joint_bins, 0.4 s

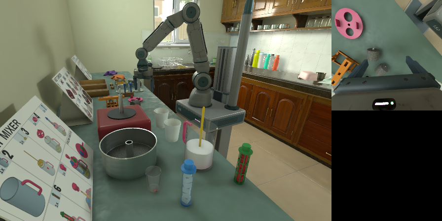R joints 31 9 2 125 -3 47 113, 381 -189 145, -3 -2 -100, -65 76 0, 110. Torso joints 504. Base. Camera 769 861 447, -43 -82 -38, -89 46 1

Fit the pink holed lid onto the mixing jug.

156 163 109 94 140 124 99 255 128 128 128 128
